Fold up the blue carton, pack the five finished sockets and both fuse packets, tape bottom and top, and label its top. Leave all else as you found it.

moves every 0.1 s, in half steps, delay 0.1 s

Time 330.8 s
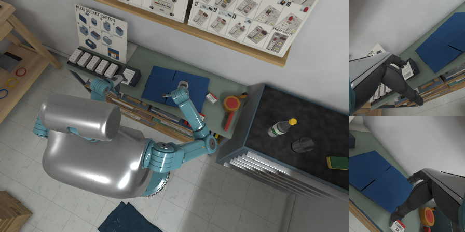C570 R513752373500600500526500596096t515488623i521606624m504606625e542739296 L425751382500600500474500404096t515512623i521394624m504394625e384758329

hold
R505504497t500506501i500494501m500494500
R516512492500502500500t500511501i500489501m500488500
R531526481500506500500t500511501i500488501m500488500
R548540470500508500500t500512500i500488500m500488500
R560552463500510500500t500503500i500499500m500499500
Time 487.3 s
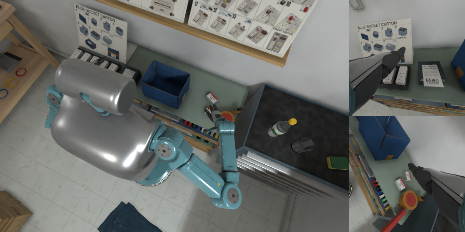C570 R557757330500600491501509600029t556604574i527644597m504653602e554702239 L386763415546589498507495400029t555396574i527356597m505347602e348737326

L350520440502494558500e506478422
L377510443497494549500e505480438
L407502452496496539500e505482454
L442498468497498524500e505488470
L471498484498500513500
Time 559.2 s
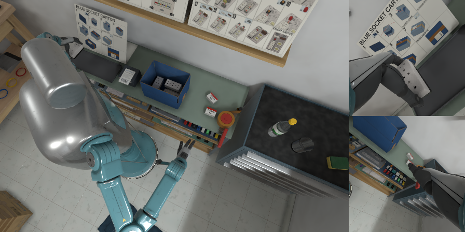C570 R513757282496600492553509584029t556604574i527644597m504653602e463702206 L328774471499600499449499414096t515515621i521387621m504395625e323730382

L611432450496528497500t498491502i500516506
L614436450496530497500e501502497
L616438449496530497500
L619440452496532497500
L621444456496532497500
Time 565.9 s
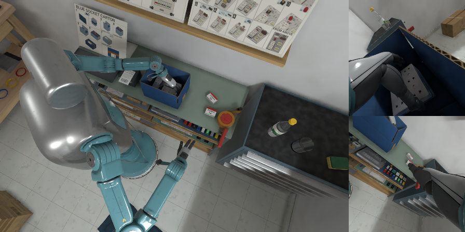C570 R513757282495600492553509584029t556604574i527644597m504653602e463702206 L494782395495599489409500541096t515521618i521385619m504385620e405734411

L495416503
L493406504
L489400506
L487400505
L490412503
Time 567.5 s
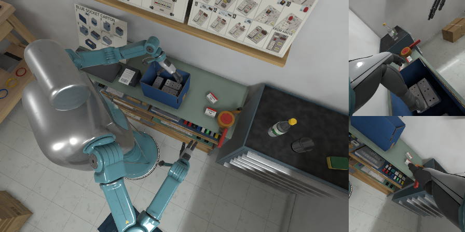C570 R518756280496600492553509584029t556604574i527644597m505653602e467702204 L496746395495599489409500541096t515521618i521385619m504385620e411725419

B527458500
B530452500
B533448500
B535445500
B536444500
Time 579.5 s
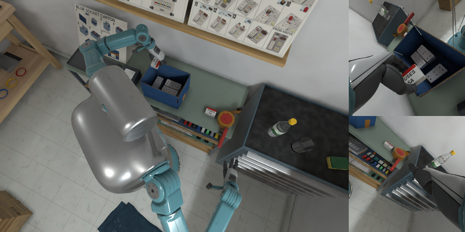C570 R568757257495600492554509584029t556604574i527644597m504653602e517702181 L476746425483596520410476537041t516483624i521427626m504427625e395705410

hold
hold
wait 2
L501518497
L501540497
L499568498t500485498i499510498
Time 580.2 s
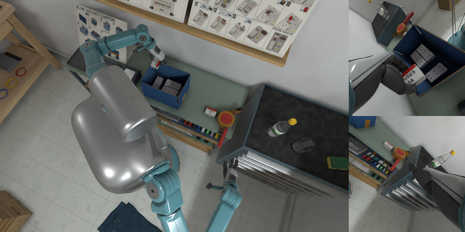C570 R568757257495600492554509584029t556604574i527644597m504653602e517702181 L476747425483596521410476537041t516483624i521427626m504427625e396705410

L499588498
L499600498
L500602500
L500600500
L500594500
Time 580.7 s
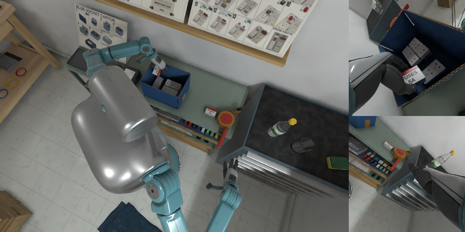C570 R568757257495600492554509584029t556604574i527644597m504653602e517702181 L475769425482596520411476538041t515483625i521428626m504427625e396714405

L500578500
L501558502
L501536502
L500520500
hold
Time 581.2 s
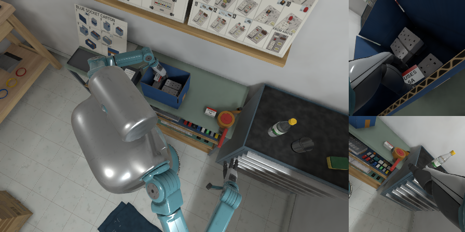C570 R568757257495600492554509584029t556604574i527644597m504653602e517702181 L475787425483596520410476538041t515483625i521428625m504427625e399722401

L500508500
L500504500
hold
hold
Lt501492499i500504499m500502500
Lt500499500i500501500m500501500
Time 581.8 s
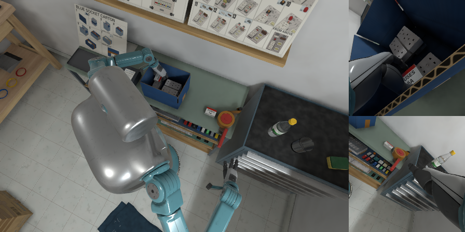C570 R568757257495600492554509584029t556604574i527644597m504653602e517702181 L476789425483596521410476538041t514483625i521428625m504427625e399723400

Lt500501500i500499500m500499500
Lt500502500i500498500m500498500
Lt500502500i500498500m500497500
Lt500502500i500497500m500497500
Lt500507500i500491500m500491500
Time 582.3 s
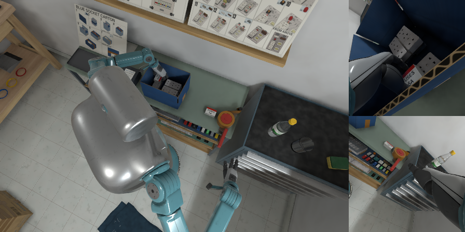C570 R568757257495600492554509584029t556604574i527644597m504653602e517702181 L475789425483596521410476538046t514486625i521426625m504425626e399723400

Lt501506500i500491500
Lt501503500
hold
Li500499500
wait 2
L500498500
L500488500
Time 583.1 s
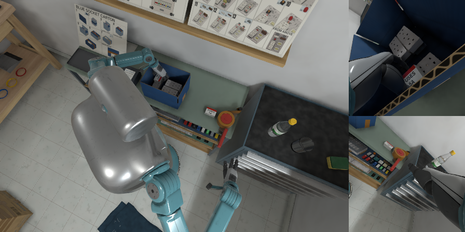C570 R568757257495600492554509584029t556604574i527644597m504653602e517702181 L475789425483596521410476537060t515491625i521416625m504416626e399723400

L500468500
L500448500
L500432500e489476513
L500420500
L500404500
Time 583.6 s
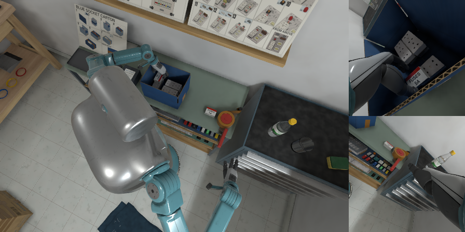C570 R568757257495600492554509584029t556604574i527644597m504653602e517702181 L476779425483596521410476537060t515491625i521416625m504416626e397719403

L500392500
L500388500
L500400500
L500422500
L500450500
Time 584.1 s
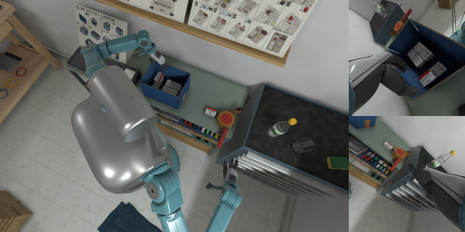C570 R568757257495600492554509584029t556604574i527644597m504653602e517702181 L476752425483596521410476537060t515491625i521416625m504416626e395707409

hold
L500496500
L498500501
hold
hold
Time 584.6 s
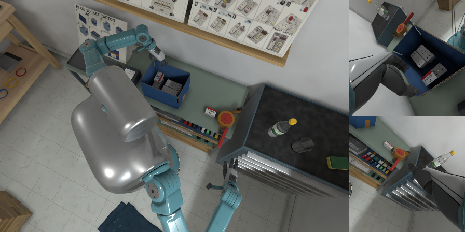C570 R568757257495600492554509584029t556604574i527644597m504653602e517702181 L475746425483596521410476537060t515491625i521416625m504416626e395704411

B501499500
B504491500
B509478501
B514468501
L508498494 B514468501
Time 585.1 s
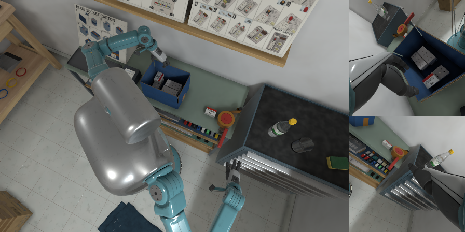C570 R573756254496600492553509584029t556604574i527644597m505653602e521702178 L480746422483596520410476537060t515491625i521416625m504416626e399704408

B509479501
hold
hold
hold
hold
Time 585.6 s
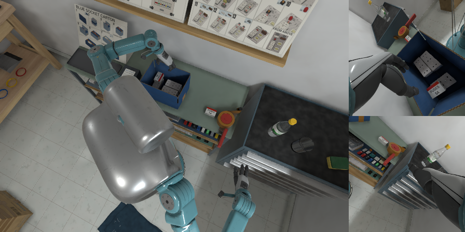C570 R579756250496600492553509584029t556604574i527644597m505653602e530702173 L486746417483596520410476537060t515491625i521416625m504416626e407704402

hold
hold
hold
hold
hold
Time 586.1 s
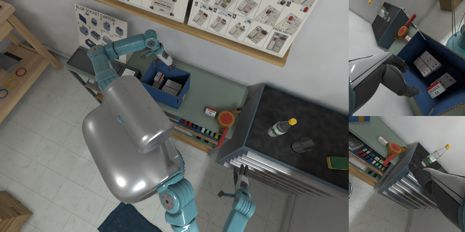C570 R580757250496600492553509584029t556604574i527644597m504653602e530702173 L487746417483596520410476537060t515491625i521416625m504416626e407704402

L515496490500492500500t500502500i500497500m500497500
L532494479499482498500t500503500i500496500m500496500
L557492463498466496500
L581496448497452495500
L597502439497444495500e593572496
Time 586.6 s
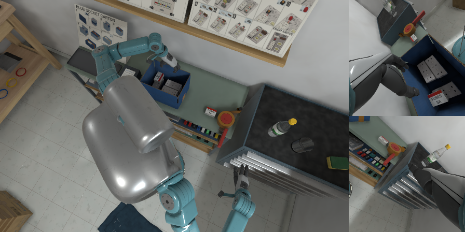C570 R580757250496600492553509584029t556604574i527644597m504653602e530702173 L495745411480597516405477521066t515494625i521412625m504413626e411706404

L601512435496442493500e609582483
L602520432498440492500e616578470
L600528433498440492500e616570458
L600536433498440492500
L600546433496440493500
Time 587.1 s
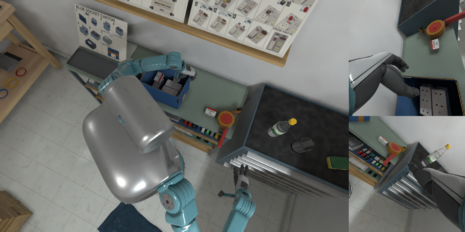C570 R580757250496600492553509584029t556604574i527644597m504653602e530702173 L521750394480598503406482470067t515494625i521412625m504412626e439725398

L600556433496440493500
L598564434499440494500
L598570434499440494500
L595578436497440495500e588510423
L588584439496444493500e580498430
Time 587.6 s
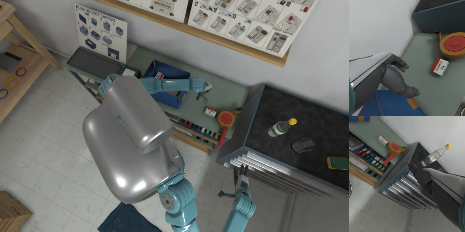C570 R580757249496600492553509584029t556604574i527644597m504653602e530702173 L547765376487599492434485426067t515494625i521412625m504412626e467736378

L578582447499450494500
L558568460500464496500
L536548474500478496500
L515528490499488498500
hold
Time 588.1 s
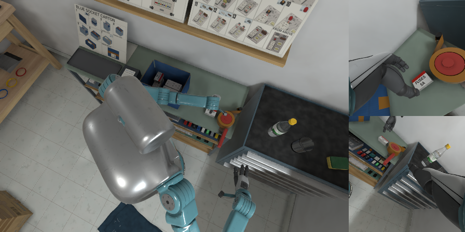C570 R580757249495600492553509584029t556604574i527644597m504653602e530702173 L564781365494599488461486409067t515494625i521412625m504412626e484734362

L498504501
hold
hold
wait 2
L499502503
hold
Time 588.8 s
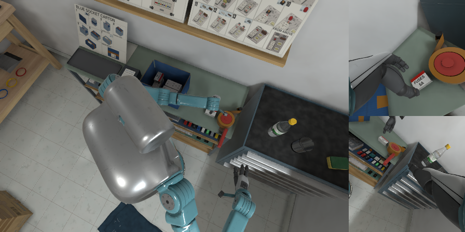C570 R580757250495600492553509584029t556604574i527644597m504653602e530702173 L564781365494599487462486408067t515494625i521412625m504412626e484734361

hold
hold
L499514498
L499532498
L499556498e496504497
L501570497e501498502
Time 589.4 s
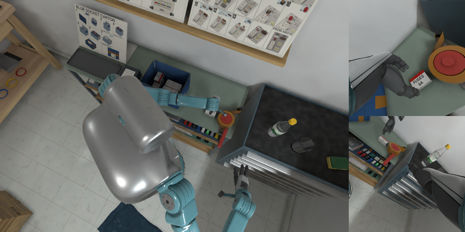C570 R580757249495600492553509584029t556604574i527644597m504653602e530702173 L563785365494599487463486408067t515494625i521412625m504412626e484735360

L499570498e503496501
L499558498499500498500e504496498
L499542498e504496500
L500524500e505496502
L501510502e504496503
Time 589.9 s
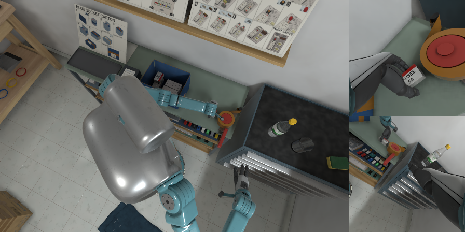C570 R580757249495600492553509584029t556604574i527644597m504653602e530702173 L563800364494599487462486408067t515494625i521412625m504412626e485734360

hold
hold
hold
Lt500496500i500506500m500506500
Lt500490500i500511500m500511500
Lt500490500i500512500m500512500
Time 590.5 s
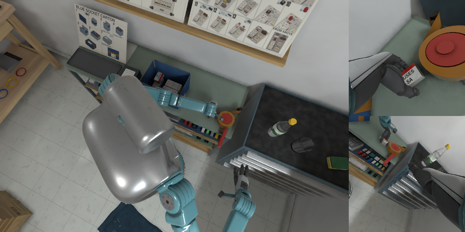C570 R580757250495600492553509584029t556604574i527644597m504653602e530702173 L563802365495599487462486408062t515492625i521415625m504415626e486734360

Lt500490500i500512500m500513500
Lt500490500i500510500m500506500
Lt500499500i500502500m500501500
Lt500496499i500502499m500501499
Lt501490498i500505498m500504498
Lt501485497i500509498m500505498
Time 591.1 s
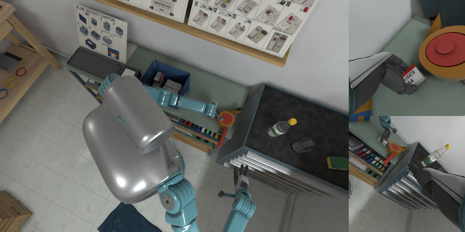C570 R580757250495600492553509584029t556604574i527644597m504653602e530702173 L563802365495599487462486408043t515484625i521426625m504426626e486734360

Lt501486498
Lt500485498i499510499m500507499
hold
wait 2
L500498500
L500490500
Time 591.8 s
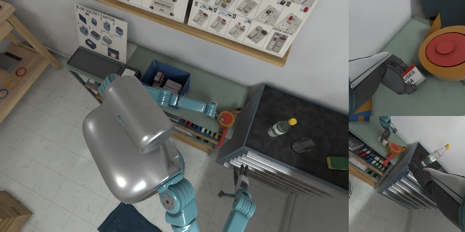C570 R580757250495600492553509584029t556604574i527644597m504653602e530702173 L563802365495599487462486408041t515483625i521427626m504427626e486734360

L500474500
L500450500
L495430507501498493500
L487420518500496484500
L477420533500492470500
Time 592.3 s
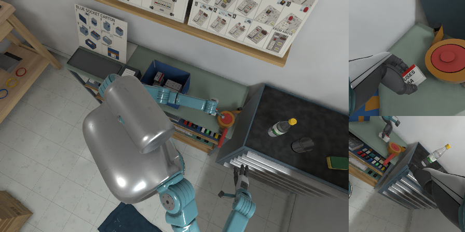C570 R580757249495600492553509584029t556604574i527644597m504653602e530702173 L563790365498599487463488408041t515483625i521428626m504427626e483734363

L468426551502488458500e416522559
L462430568505488450500e398518564
L456430583509488445500e387510560
L451426590514492445500e381500557
L444422591516496446500e380490555
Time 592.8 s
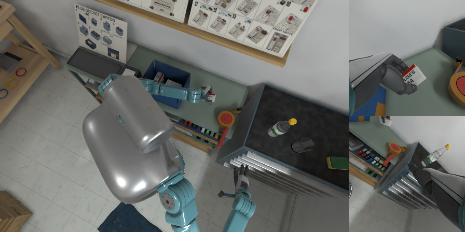C570 R580757250495600493553509584029t556604574i527644597m504653602e530702173 L555770382539592494470506405041t515483625i521428626m504427626e461738378

L439416589519500451500e379476553
L433414583523504454500e379462549
L429408574526510459500
L423406564529516462500
L421404551532522467500
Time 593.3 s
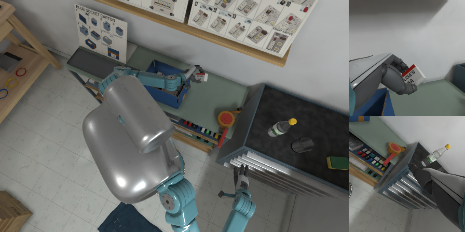C570 R580757250495600493553509584029t556604574i527644597m504653602e530702173 L540747403572569507474536410041t515483625i521428626m504427626e430731391

L419406539535530472500e381390536
L430420522533532480500e403386531
L448444505527528490500e435400523
L462464500520522494500e460412519
L465468498517520498500e471410518
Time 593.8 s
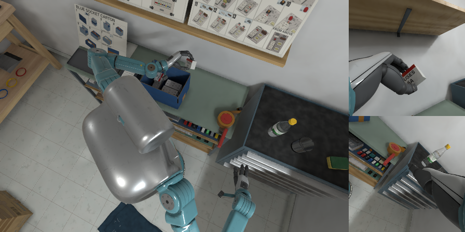C570 R580757250495600493553509584029t556604574i527644597m504653602e530702173 L523727410585553503464563431041t515483625i521428626m504427626e404705400

L468472495515520499500
L472478490513520500500
L477484487513520502500
L476486490513518502500e456524460
L475484491513518502500e452542449
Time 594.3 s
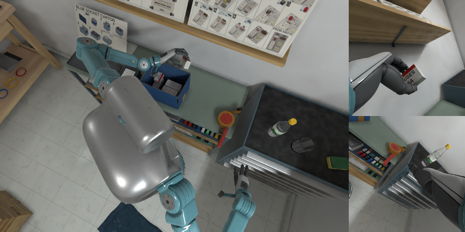C570 R580757250495600492553509584029t556604574i527644597m504653602e530702173 L516721407585553494452571447041t515483625i521428626m504427626e397689401

L472490494513516507500e455568433
L472496499512514510500e469622403
L476498490511518508500e494644396
L480496479508522507500e511604424
L480498479509522509500e509548461
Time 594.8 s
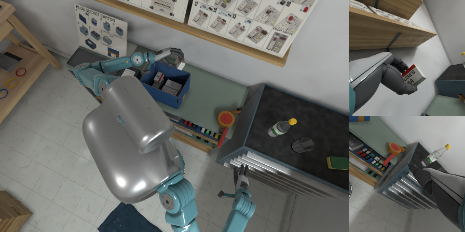C570 R580757249496600492553509584029t556604574i527644597m504653602e530702173 L508719405580559488442572463041t515483625i521428626m504427626e388712381

L477500483512520510500
L465508480517528518500
L453516475520538528500
L446526475521540534500
L446534479521540539500
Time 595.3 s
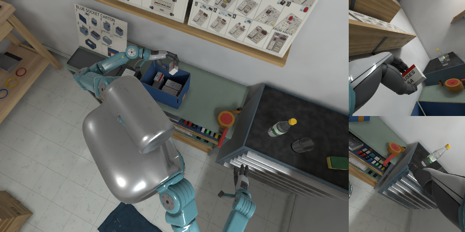C570 R580757249495600492553509584029t556604574i527644597m504653602e530702173 L499722399565573478424564490041t515483625i521428626m504427626e388716377

L445538486518536542500e495462530
L444542493517534545500
L442544502519530549500
L441544509520528550500
L446542518520526550500
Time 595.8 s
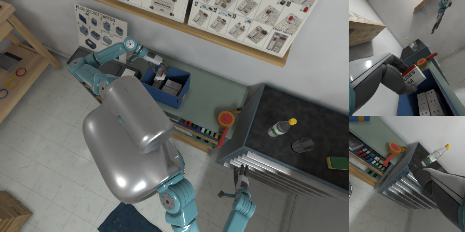C570 R580757250495600492553509584029t556604574i527644597m504653602e530702173 L482733397525595480408529524041t515483625i521428626m504427626e386705384

L450544525520522550500
L456544533520518550500e527460547
L463540536518516547500e533466546
L474530532514512535500
L484520522510508524500
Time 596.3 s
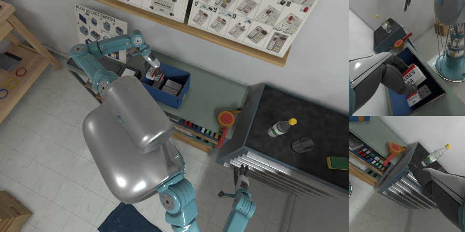C570 R580757250495600492553509584029t556604574i527644597m504653602e530702173 L469744405480598496411484542041t515483625i521428626m504427626e391694395

L492512511
L497504504502500504500
hold
hold
hold
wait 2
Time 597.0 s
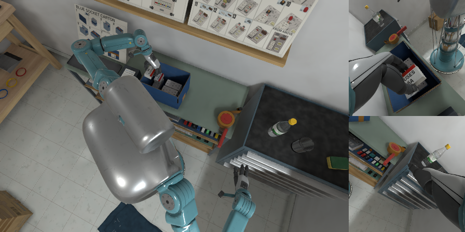C570 R580757250495600492553509584029t556604574i527644597m504653602e530702173 L467746407473596499413476543041t515483625i521428626m504427626e394690398

L502498499
hold
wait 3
Le501512497
Le502524495
L500502500e503528494
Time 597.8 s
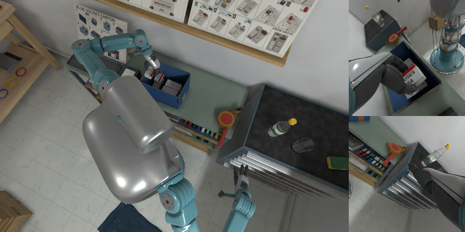C570 R580757250495600492553509584029t556604574i527644597m504653602e530702173 L468746407473596499413476543041t515483625i521428626m504427626e394691398

L500516500
L500536500
L501564502
L501588502500502500500
L501600502
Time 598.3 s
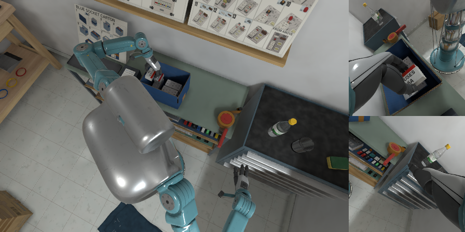C570 R580757249495600492553509584029t556604574i527644597m504653602e530702173 L468753407473596499413476543041t515483625i521428626m504427626e395694398

L500600500
L500598500
L500594500
L502580499
L502562499
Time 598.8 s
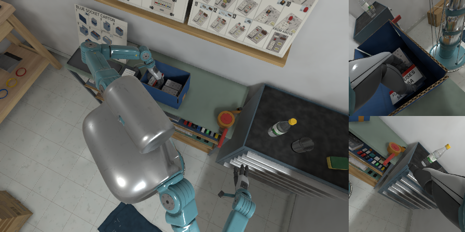C570 R580757250495600492553509584029t556604574i527644597m504653602e530702173 L467779408472596499413475544041t515483625i521428626m504427626e400698401

L502540499
L499522498
L499510498
hold
hold
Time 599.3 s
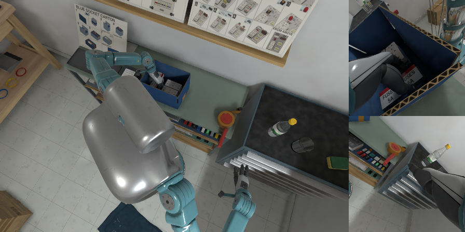C570 R580757250495600492553509584029t556604574i527644597m504653602e530702173 L468789408473596499413476544041t515483625i521428626m504427626e402706398

hold
R504502516500492500500 Lt501489498i500507498m500504498
R507506530500486500500 Lt500496500i500502500m500502500
R510506540500480500500 L501500502t500501500i500499500m500499500
R510508544500478500500 Lt500501500i500499500m500499500
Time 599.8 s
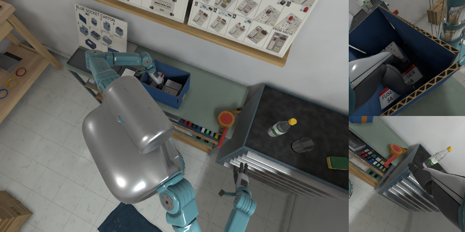C570 R581757253496600492549509587029t556604574i527644597m504653602e534700174 L468789407473596499413476544041t515484625i521427625m504427626e402706398

R510508544500478500500e565466524 Lt500501500i500498500m500498500
R511508542500480500500e548494526 Lt500502500i500498500m500497500
R512508544502480499500e526540532 Lt500505500i500493500m500492500
R514510560502472499500e517594552 Lt500508499i500490499m500488499
R517514584503460501500e519630587 Lt500505500i500492500m501489499
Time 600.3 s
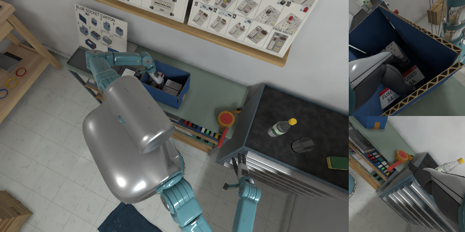C570 R584759263498600491532509594029t556604574i527644597m504653602e548697181 L468789408473596499413476544049t515487625i521423626m504423626e402706398

R522516600501452502500e532620615 L500496500t500501500m500496500
R526518616500444500500e549586635 L501478502m500501500
R529520630501438497500 L500458500
R530522636501434497500 L500440500
R531520635502434499500 L498426501e490430519
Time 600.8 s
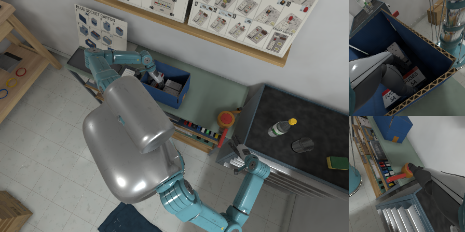C570 R589764290500600491488509599029t556604574i527644597m504653602e558723211 L468784408473596500413476544061t515491625i521415626m504415625e401702399

R530520629502438499500 L500412500e483444507
R528518616501444497500 L502402499e475484486
R520514589501458497500 L499394498
R514510560501472497500 L498390501
R509508529501486497500 L497406499
